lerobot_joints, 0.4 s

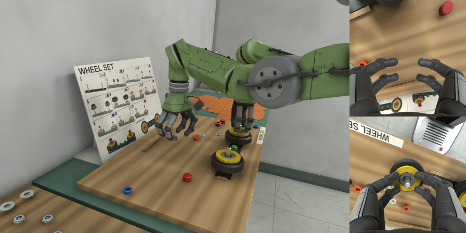R joints 2 -56 71 90 49 -133 -63, 328 -207 87, 1 0 -100, -33 94 -1, 31, tips 19 -25 146, 18 22 145, -18 22 145, -18 -25 146. L joints -29 3 55 43 44 -125 -38, 499 -30 79, 0 0 -100, 35 94 0, 37, tips 18 27 131, 18 -27 130, -18 -27 130, -18 27 130. Torso joints 733. Base. Camera 246 611 387, 36 -87 -33, -92 -39 4
{"right_j1.pos": 2.0, "right_j2.pos": -56.0, "right_j3.pos": 71.3, "right_j4.pos": 90.2, "right_j5.pos": 48.6, "right_j6.pos": -132.6, "right_j7.pos": -62.7, "right_grip.pos": 25, "right_thumb_x.pos": 18.6, "right_thumb_y.pos": -25.0, "right_thumb_z.pos": 146.4, "right_index_x.pos": 18.4, "right_index_y.pos": 22.2, "right_index_z.pos": 144.9, "right_middle_x.pos": -18.4, "right_middle_y.pos": 22.4, "right_middle_z.pos": 145.1, "right_ring_x.pos": -18.4, "right_ring_y.pos": -25.0, "right_ring_z.pos": 146.1, "left_j1.pos": -28.6, "left_j2.pos": 2.6, "left_j3.pos": 55.1, "left_j4.pos": 42.7, "left_j5.pos": 43.8, "left_j6.pos": -125.1, "left_j7.pos": -38.2, "left_grip.pos": 30, "left_thumb_x.pos": 18.3, "left_thumb_y.pos": 26.6, "left_thumb_z.pos": 130.7, "left_index_x.pos": 18.4, "left_index_y.pos": -26.6, "left_index_z.pos": 130.3, "left_middle_x.pos": -18.4, "left_middle_y.pos": -26.5, "left_middle_z.pos": 130.2, "left_ring_x.pos": -18.4, "left_ring_y.pos": 26.6, "left_ring_z.pos": 130.4, "t1.pos": 732.8, "forward.pos": 0.0, "left.pos": 0.0, "turn_left.pos": 0.0}

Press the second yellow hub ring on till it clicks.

{"right_j1.pos": 2.1, "right_j2.pos": -54.9, "right_j3.pos": 70.3, "right_j4.pos": 89.2, "right_j5.pos": 48.2, "right_j6.pos": -131.9, "right_j7.pos": -63.4, "right_grip.pos": 26, "right_thumb_x.pos": 18.6, "right_thumb_y.pos": -24.8, "right_thumb_z.pos": 146.3, "right_index_x.pos": 18.4, "right_index_y.pos": 23.9, "right_index_z.pos": 146.2, "right_middle_x.pos": -18.4, "right_middle_y.pos": 24.0, "right_middle_z.pos": 146.4, "right_ring_x.pos": -18.4, "right_ring_y.pos": -25.3, "right_ring_z.pos": 146.5, "left_j1.pos": -28.6, "left_j2.pos": 2.7, "left_j3.pos": 55.0, "left_j4.pos": 42.6, "left_j5.pos": 43.7, "left_j6.pos": -125.0, "left_j7.pos": -38.2, "left_grip.pos": 30, "left_thumb_x.pos": 18.3, "left_thumb_y.pos": 26.5, "left_thumb_z.pos": 130.7, "left_index_x.pos": 18.4, "left_index_y.pos": -26.9, "left_index_z.pos": 130.4, "left_middle_x.pos": -18.4, "left_middle_y.pos": -26.9, "left_middle_z.pos": 130.1, "left_ring_x.pos": -18.4, "left_ring_y.pos": 26.9, "left_ring_z.pos": 130.5, "t1.pos": 732.7, "forward.pos": 0.1, "left.pos": -0.2, "turn_left.pos": 0.0}
